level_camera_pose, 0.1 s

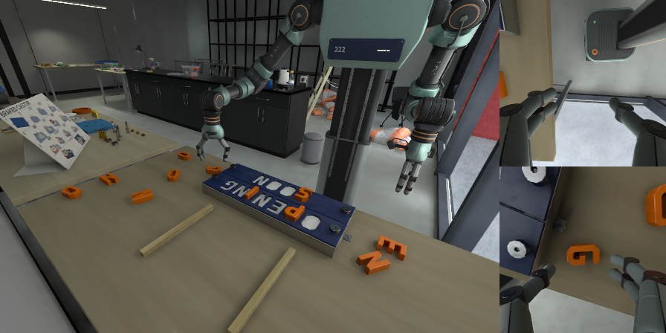R -141 408 853, -2 100 0, -98 -2 19, 80, tips 0 -49 145, 12 48 146, -12 48 147. L 513 373 624, 0 100 0, 59 0 81, 77, tips 0 48 145, 12 -46 147, -12 -46 146. Base. Camera 479, 1 46 89, 100 -3 0
R465602463498600500402498519080t500500500i500500500m500500500 L628593406500600500559500581077t500500500i500500500m500500500 B500500500

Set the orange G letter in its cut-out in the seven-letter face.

R465603463498600500402498519080t500499500 L628593406500600500559500581078t500501500i500499500
